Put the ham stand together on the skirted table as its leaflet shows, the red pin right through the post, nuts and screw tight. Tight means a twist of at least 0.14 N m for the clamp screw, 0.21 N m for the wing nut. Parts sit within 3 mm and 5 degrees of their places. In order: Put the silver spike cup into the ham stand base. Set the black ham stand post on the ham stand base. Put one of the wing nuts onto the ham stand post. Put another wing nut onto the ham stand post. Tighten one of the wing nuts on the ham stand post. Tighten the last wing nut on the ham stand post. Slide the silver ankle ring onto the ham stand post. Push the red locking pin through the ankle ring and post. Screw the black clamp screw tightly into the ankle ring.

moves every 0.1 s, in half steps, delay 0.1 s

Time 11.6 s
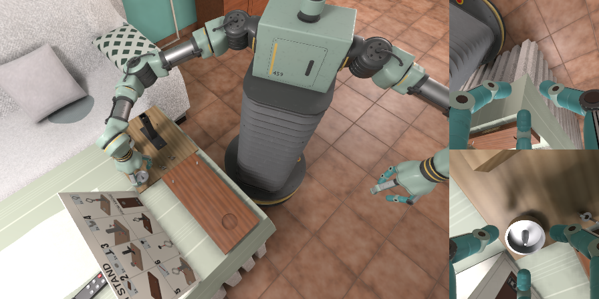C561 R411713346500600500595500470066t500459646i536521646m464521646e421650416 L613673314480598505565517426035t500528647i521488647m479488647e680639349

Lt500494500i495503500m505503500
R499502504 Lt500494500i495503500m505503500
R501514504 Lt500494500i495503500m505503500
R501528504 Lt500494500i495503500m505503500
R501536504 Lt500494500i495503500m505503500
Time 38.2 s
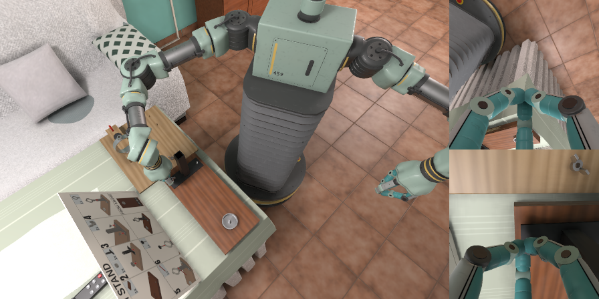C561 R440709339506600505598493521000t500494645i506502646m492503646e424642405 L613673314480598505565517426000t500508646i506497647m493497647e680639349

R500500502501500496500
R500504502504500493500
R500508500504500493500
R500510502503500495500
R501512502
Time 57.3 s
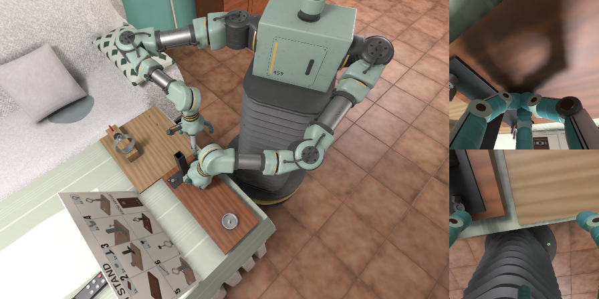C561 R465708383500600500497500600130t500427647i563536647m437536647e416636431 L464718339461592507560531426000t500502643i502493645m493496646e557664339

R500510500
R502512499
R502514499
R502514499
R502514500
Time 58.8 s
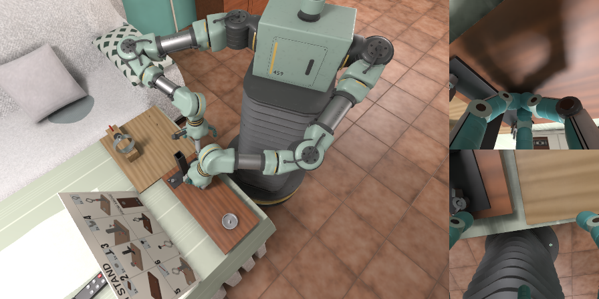C561 R469713381500600500496500600128t500429647i563536647m437536647e417639426 L464718339461592507560531426000t500502643i502493645m493497646e557664339

R506498485
R504498483t500497499
R502498482t500496499
R500498484t500494499
R496498484
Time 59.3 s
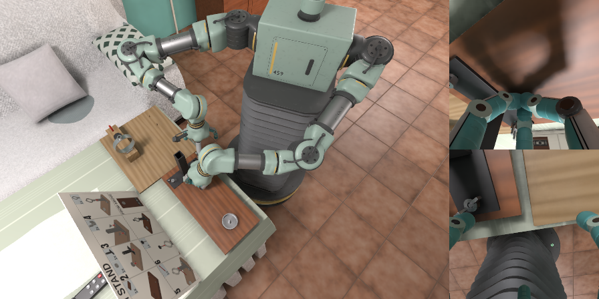C561 R469713378500600500496500600127t500430647i563536647m437536647e418639423 L464718339461592507560531426000t500502643i502493645m493497646e557664339

R494500484t500493498
R492500483
R489498487t500494498
R486498490
R484498492
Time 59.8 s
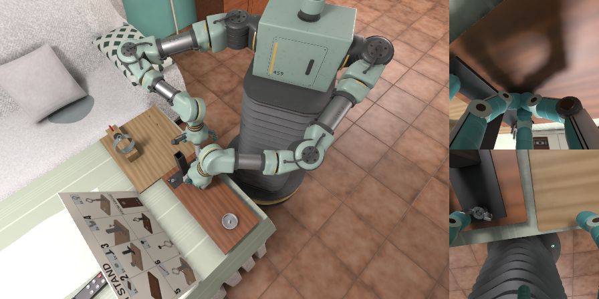C561 R468713376500600500495500600130t500426646i563536647m437536647e418639422 L464718339461592507560531426000t500502643i502493645m493497646e557664340

R483498494t500498500
R483498496
R482498499
R481500501t500501500
R483500504
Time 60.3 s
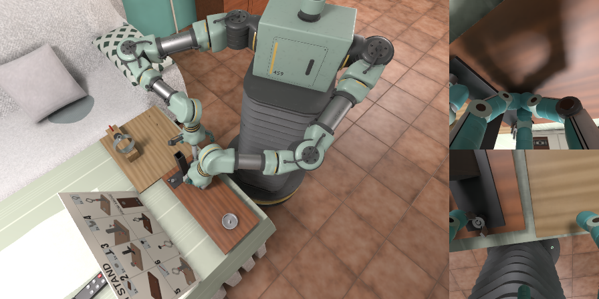C561 R465713375500600500495500600132t500424646i563536647m437536647e418639423 L464718339461592507560531426000t500502643i502493645m493497646e557664339

R484500506
R485500509t500502501
R487498511t500503501
R490498514t500504501
R492500516
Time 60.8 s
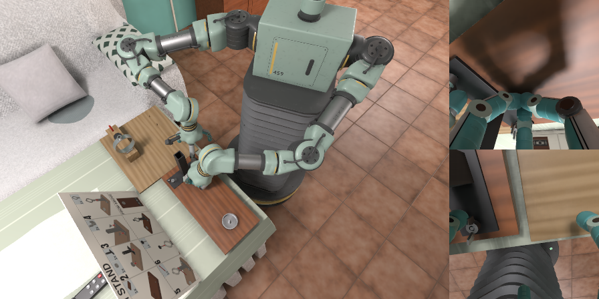C561 R463713376500600499495501600132t500424646i563536647m437536647e417638426 L464718339461592507560531426000t500502643i502493645m493497646e557664339

R494500517t500505501
R496500517
R499500518t500506501
R503500519t500506502
R508500518t500506502
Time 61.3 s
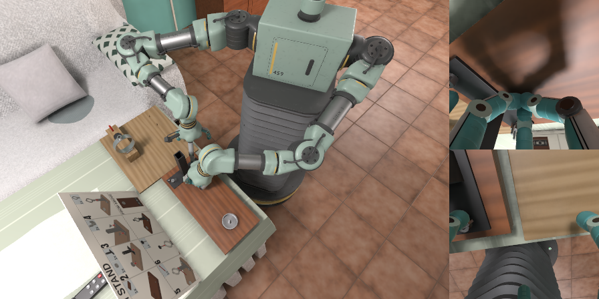C561 R462713378500600499496501600131t500425646i563536647m437536647e416638429 L464718339461592507560531426000t500502643i502493645m493497646e557664339

R510500519t500506502e500494502
R513500516t500506501
R513500514t500506501
R516500510
R517500506
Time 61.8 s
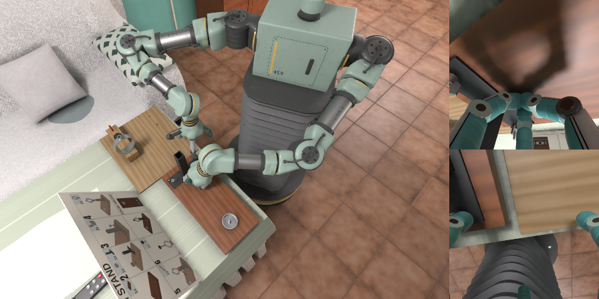C561 R464713381500600499497501600128t500429647i563536647m437536647e416637430 L464718339461592507560531426000t500502643i502493645m493497646e557664340

R517500504
R518500502t500501500
R518498501t500499500
R517498496t500498499
R517498492t500497499
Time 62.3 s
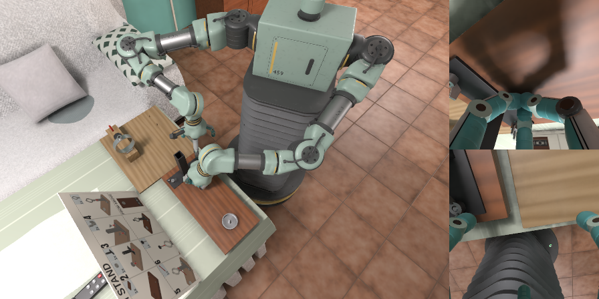C561 R467714382500600499497501600126t500432648i563536647m437536647e417638428 L464718339461592507560531426000t500502643i502493645m493497646e557664340

R515500489t500496499
R511500488t500495499
R508500485t500494499
R506498485t500494499
R504498484t500494499
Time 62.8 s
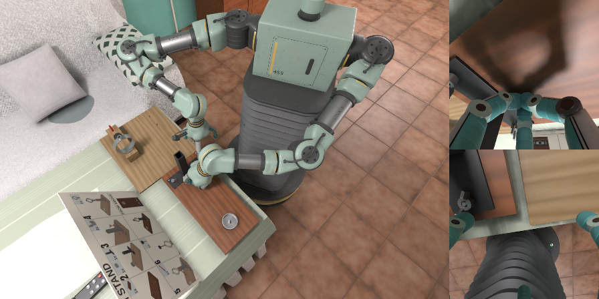C561 R469714380500600500496500600128t500430647i563536647m437536647e417639424 L464718339461592507560531426000t500502643i502493645m493497646e557664340

R502498484
R498498483t500494498
R496498483t500494498
R492498483
R489498485t500495499
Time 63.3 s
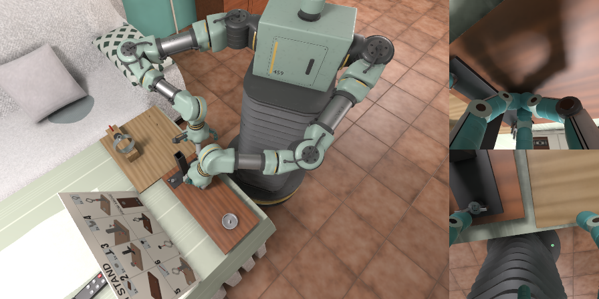C561 R469714377500600500496500600130t500427646i563536647m437536647e418639422 L464718339461592507560531426000t500502642i502493645m493497646e557664340

R486500488
R486500490
R485500492500502500500t500498499
R484498496t500499500
R484498498
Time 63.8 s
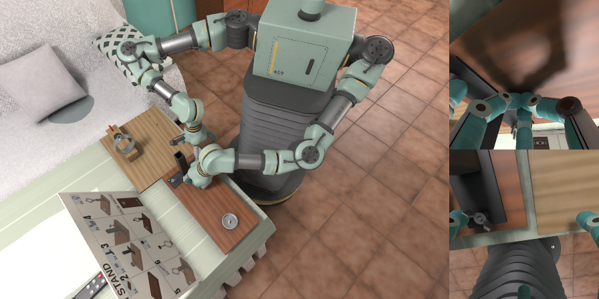C561 R467714375500600500496500600131t500424646i563536647m437536647e418638422 L464718339461592507560531426000t500502642i502493645m493497646e557664340

R484500500t500501500
R483500502t500501500
R484500506t500502500
R485500509
R487500511t500502501
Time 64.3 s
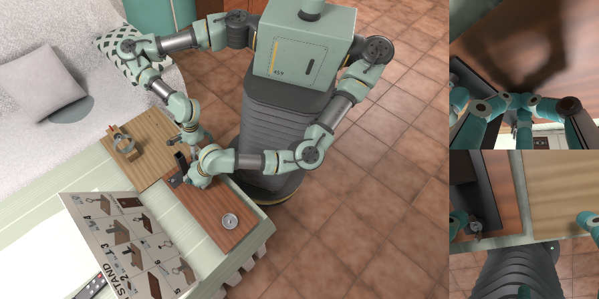C561 R464714375500600500496500600131t500425646i563536647m437536647e417638424 L464718339461592507560531426000t500502642i502493645m493497646e557664340

R488500514t500503501
R490500514
R494500517t500504501
R496500517t500505501
R498500518
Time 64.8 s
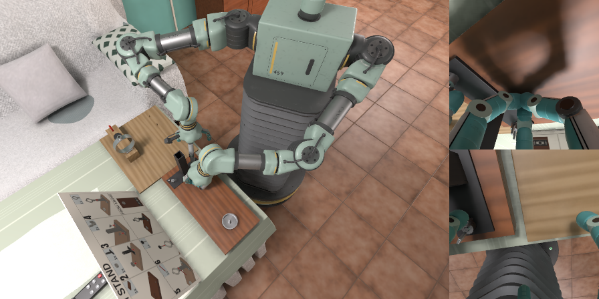C561 R462714377500600499496501600131t500424646i563536647m437536647e417638427 L464718339461592507560531426000t500502642i502493645m493497646e557664340

R502500517t500506501
R506500518t500506502
R508500518
R510500517t500506502
R513500516t500506501
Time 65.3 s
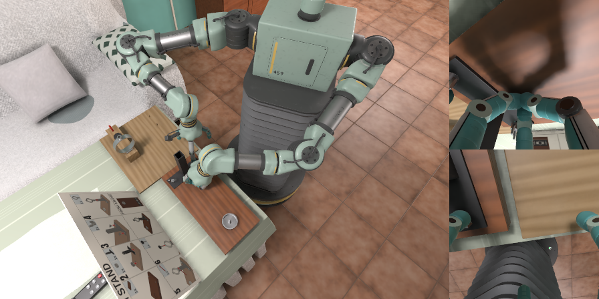C561 R462713380500600499496501600130t500426647i563536647m437536647e416637430 L464718339461592507560531426000t500502643i502493645m493497646e557664340

R515500512
R518500511
R519500507
R519500505
R520500501t500501500
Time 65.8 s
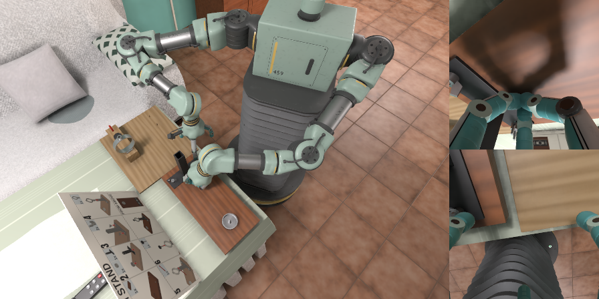C561 R465714381500600499497501600127t500430647i563536647m437536647e416638429 L464718339461592507560531426000t500502643i502493645m493497646e557664340

R519500499t500499500
R517500496t500498499
R517500492t500497499
R515500489t500496499
R513500489t500495499
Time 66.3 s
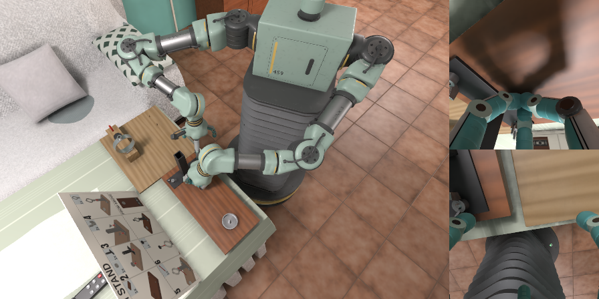C561 R468714381500600500497500600127t500431647i563536647m437536647e417639426 L464718339461592507560531426000t500502642i502493645m493497646e557664340

R510500486t500494499
R506500485
R504498483t500494499
R502498484
R498498483t500493499
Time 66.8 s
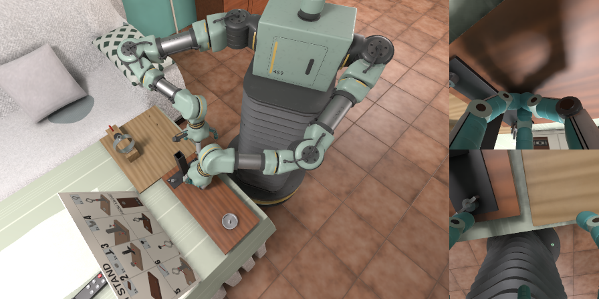C561 R469714379500600500497500600128t500430647i563536647m437536647e418639423 L464718339461592507560531426000t500502642i502493645m493497646e557664340

R494498484
R492498483
R489498487
R488500489t500497498
R486500490
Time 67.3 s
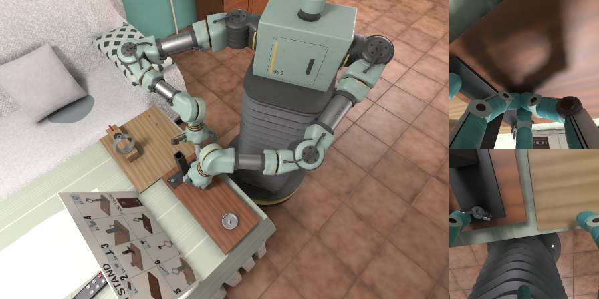C561 R468714376500600500496500600130t500425647i563536647m437536647e418639422 L464718339461592507560531426000t500502642i502493645m493497646e557664340

R485500492t500498499
R483498496
R482498498t500499500
R483500502
R483500504t500501500
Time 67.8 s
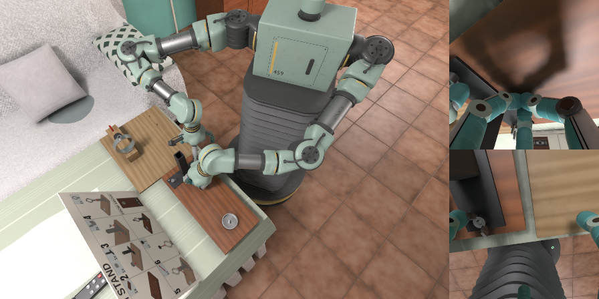C561 R466714375500600500495500600131t500424646i563536647m437536647e418639423 L464718339461592507560531426000t500502642i502493645m493497646e557664340

R484500506
R485500509t500502501
R487500511t500503501
R490500514
R492500516t500504501
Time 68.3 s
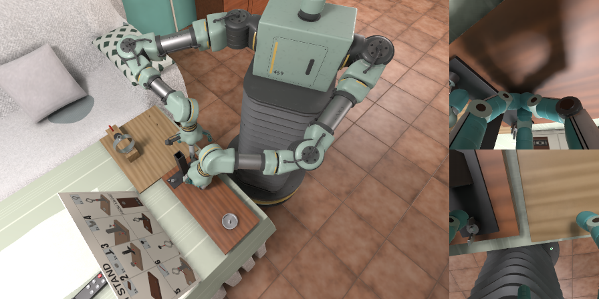C561 R463714376500600499496501600131t500424646i563536647m437536647e417638426 L464718339461592507560531426000t500502642i502493645m493497646e557664340

R496500517
R496500517t500505501
R499500518
R504500517t500506502
R508500518t500506502
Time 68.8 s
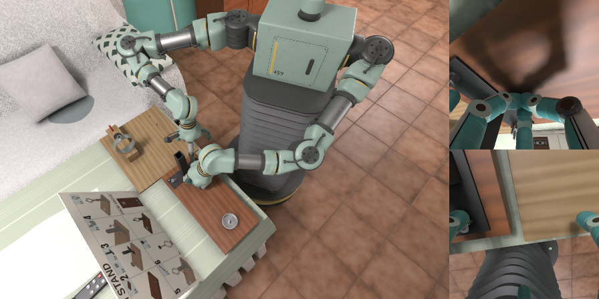C561 R462714378500600499496501600131t500425646i563536647m437536647e416638429 L464718339461592507560531426000t500502642i502493645m493497646e557664340

R508500517t500507502
R507500514
hold
hold
hold
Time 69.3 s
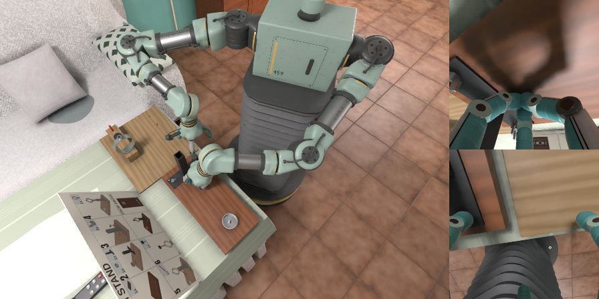C561 R463714380500600499497501600128t500429647i563536647m437536647e416638430 L464718339461592507560531426000t500502642i502493645m493497646e557664340

Rt500503500
Lm539522461
R503500503t500502500
R507500504t500501500
R511500505t500500499
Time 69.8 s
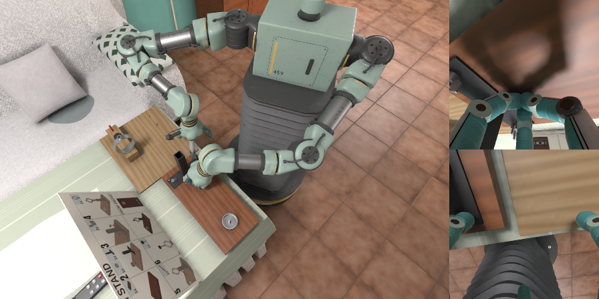C561 R463714381500600500497500600128t500430647i563536647m437536647e416638430 L464718339461592507560531426000t500502642i502493645m493497646e557664340

R515500506
R516498504t500499500
R516498502
R517498498e502498482
R519498497e503496478
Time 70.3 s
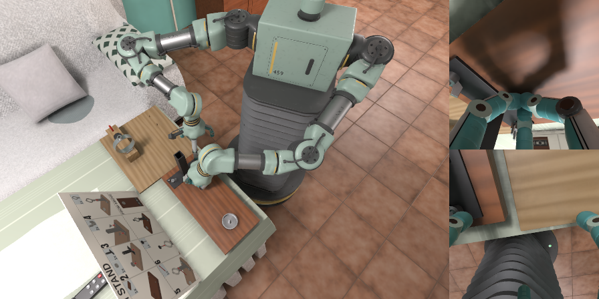C561 R466714382500600500497500600129t500428647i563536647m437536647e416639429 L464718339461592507560531426000t500502642i502493645m493497646e557664340

R518498494
R515498491
R513500489t500498500
R512500486t500497500
R508500485t500496499
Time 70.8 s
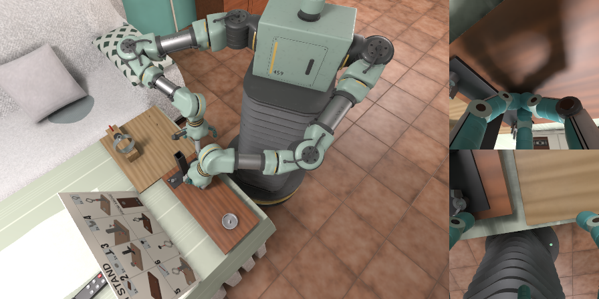C561 R469714381500600500497500600127t500430647i563536647m437536647e417638426 L464718339461592507560531426000t500502642i502493645m493497646e557664340

R506498483t500496499
R504498483t500496499
R502498482t500495499
R498498483t500494498
R494498482t500493498
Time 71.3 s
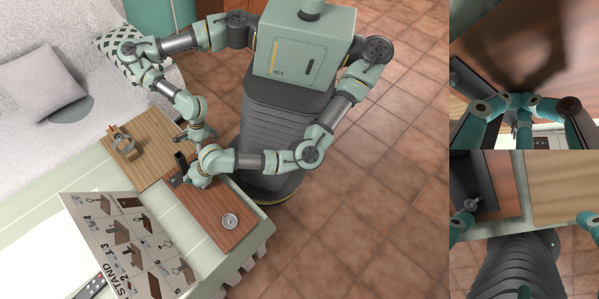C561 R470714378500600500496500600128t500430647i563536647m437536647e418639422 L464718339461592507560531426000t500502642i502493645m493497646e557664340

R492498483
R489498485
R487498486
R486500488t500496499
R484500492
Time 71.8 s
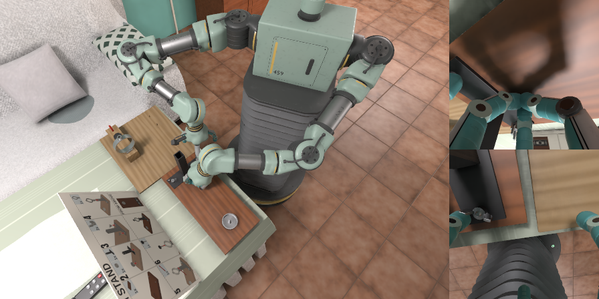C561 R468714375500600500496500600130t500426646i563536647m437536647e418639421 L464718339461592507560531426000t500502642i502493645m493497646e557664340

R483498496
R482498498t500499500
R484498500
R483500502t500501500
R484500504
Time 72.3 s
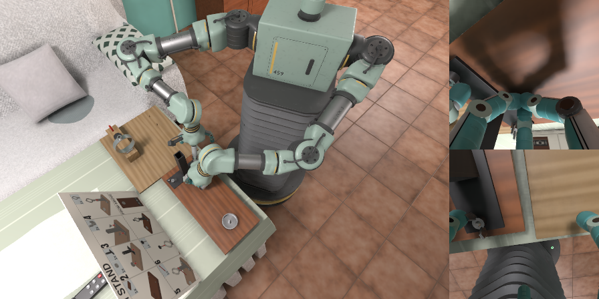C561 R465714375500600500496500600132t500424646i563536647m437536647e417638423 L464718339461592507560531426000t500502642i502493645m493497646e557664340

R485500509t500502500
R487500511t500503501
R489500512
R490500514t500504501
R494500515t500504501
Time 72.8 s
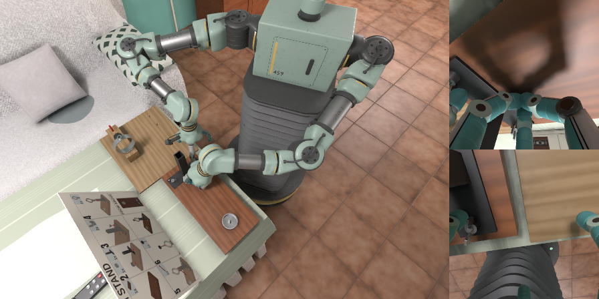C561 R463714376500600499496501600131t500424646i563536647m437536647e417638426 L464718339461592507560531426000t500502642i502493645m493497646e557664340

R496500517t500505501
R499500518
R502500517t500506502
R506500518t500506502
R508500518t500507502
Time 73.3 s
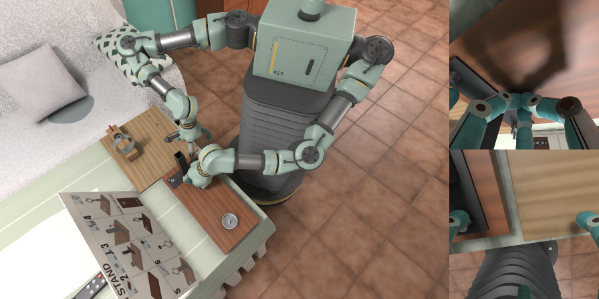C561 R462714379500600499496501600131t500425646i563536647m437536647e416638429 L464718339461592507560531426000t500502642i502493645m493497646e557664340

R510500517
R513500514
R516500510
R518500509
R519500507
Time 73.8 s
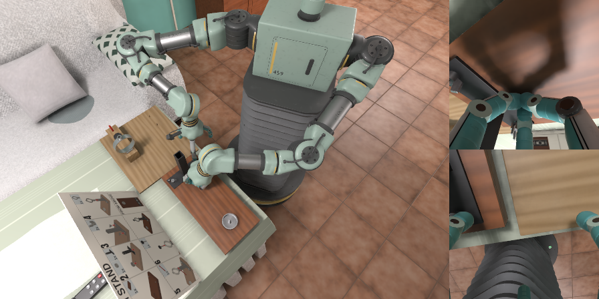C561 R464714381500600499497501600128t500429647i563536647m437536647e416638430 L464718339461592507560531426000t500502642i502493645m493497646e557664340

R518500502t500502500
R518500501t500500499
R519500499t500499499
R517498496t500497499
R517498492
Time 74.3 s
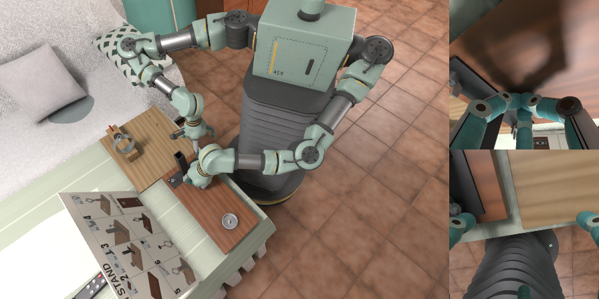C561 R467714382500600500497500600127t500431647i563536647m437536647e417639428 L464718339461592507560531426000t500502642i502493645m493497646e557664340

R513498489t500496499
R512498486t500495499
R508500485
R506500483t500494499
R504498483t500494499
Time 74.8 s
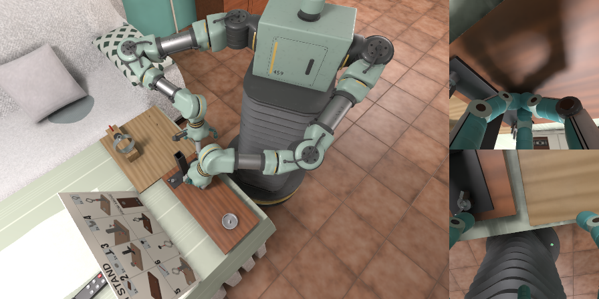C561 R469714380500600500497500600127t500430647i563536647m437536647e417639424 L464718339461592507560531426000t500502642i502493645m493497646e557664340

R502498482t500493499
R499498481
R495500480t500490498
R500500500500500500500t500488497 L500500498500500500500
R503500503t500487497
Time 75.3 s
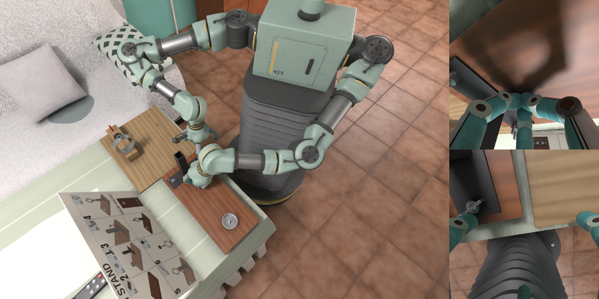C561 R469714378500600500496500600125t500433648i563536647m437536647e418639422 L464718339461592507560531426000t500502642i502493645m493497646e557664340

Rt500486496
Rt500487496
Rt500487496
hold
R503498495t500488497 Lm539521460
R508498500t500488497 L504510499t500480486i472522472m535519468
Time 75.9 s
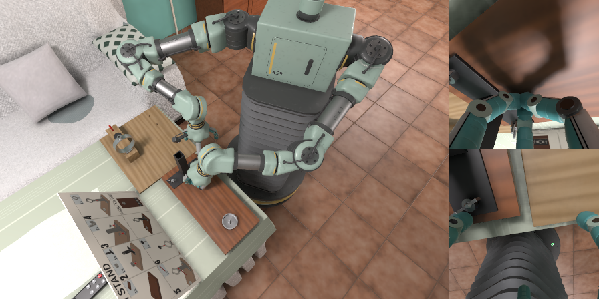C561 R470715379500600501497499600129t500428646i563536647m437536647e418640423 L463717339461592507560531426000t500502643i502493645m493497647e557664339

R511500505t500488497 L504520499t500486490i478518480m529515476
L504530499t500492494i485514487m522511484
R504500499 L504538499t500492495i486514488m521510485
R498500493t500497499 L504540499t500481486i473521473m534518470
R493498488500500500500t500502500 Lt500476482i468524465m539521461
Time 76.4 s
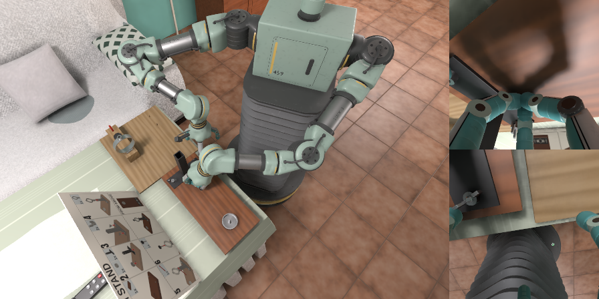C561 R471715379500600500497500600136t500417644i563536647m437536647e418640422 L463718339459591507559532426000t500502642i502492645m493497646e557665340

R490498483t500504501
R487498478t500505502
R483498477t500505502 L506538500t500477483i469525465
R480498481t500505502
R479498484t500506501
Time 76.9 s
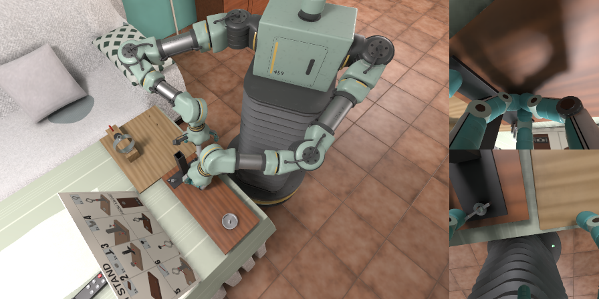C561 R470714376500600500496500600133t500422645i563536647m437536647e418640421 L463718339459591506559532426000t500501642i501492644m493497646e557665340

R482498489t500505501
R485498492
R489498495t500501500
Rt500499500
Rt500499500
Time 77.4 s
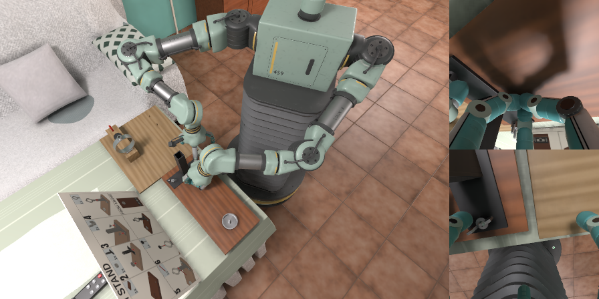C561 R466714374500600500497500600129t500428647i563536647m437536647e418639422 L463718339459591506559532426000t500501642i501492644m493497646e557665340

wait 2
R502498500500498500500
R506496501
R511490505
R515482508
R518476509
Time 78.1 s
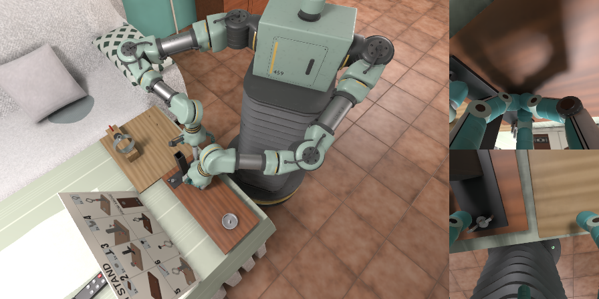C561 R466714374500600500496500600129t500427647i563536647m437536647e418639422 L463718339459591506559532426000t500501642i501492644m493497646e557665340

R518474509
R513480507
R507488504500500500500
hold
hold
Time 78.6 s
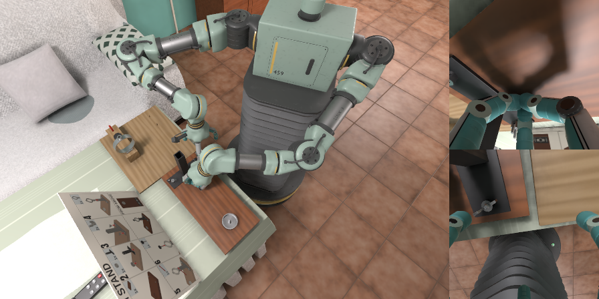C561 R470710376500600500496500600130t500427647i563536647m437536647e418637421 L463718339459591506559532426000t500501642i501492644m493497646e557665340

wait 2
R497502503
R496506507
R498508510
R497510512
R497510512
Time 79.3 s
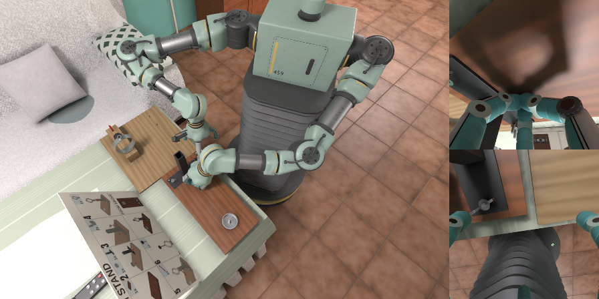C561 R470710377500600500496500600130t500427647i563536647m437536647e418638422 L463718339459591506559532426000t500501642i501492644m493497646e557665340

R495508511
R495508511
R495508511
R497510512
R497512512
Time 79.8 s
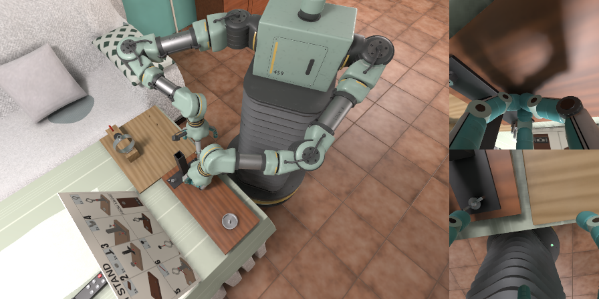C561 R469712379500600499495501600131t500425646i563536647m437536647e417638424 L463718339459591506559532426000t500501642i501492644m493497646e557665340

R497512514t500504501
R494514515t500506501
R496514509t500508502
R499498498500500500500t500510502 L498500500500500500500
Rt500513503
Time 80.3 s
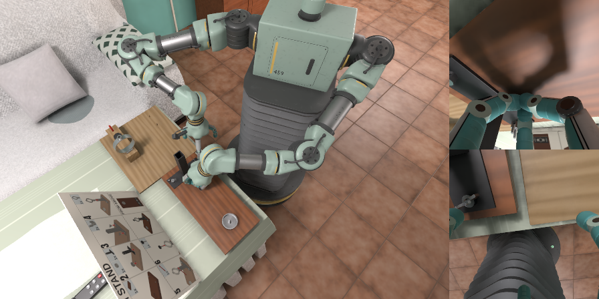C561 R469713380500600497495503600134t500420644i563536647m437536647e417639427 L463718339458591506559532426000t500501642i501492644m493497646e557665340

Rt500514503
hold
Rt500502501
Rt500495500
R501494502t500494499 L506506501i470525466
